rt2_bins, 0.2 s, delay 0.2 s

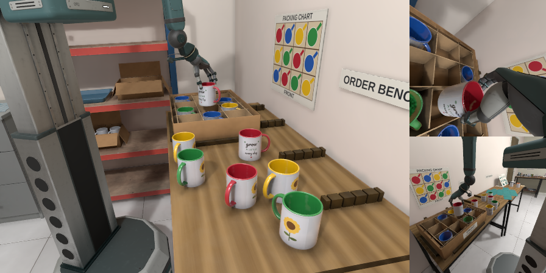R 419 370 206, 30 -11 -95, 36 93 0, 72, tips 16 3 125, 21 91 125, 4 89 125. Base. Camera 727 -693 442, -27 87 -41, 96 28 -5

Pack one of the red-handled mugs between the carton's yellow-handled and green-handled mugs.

0 128 128 107 128 128 128 103 127 128 128 128 128 128 128 128 128 128 128 128
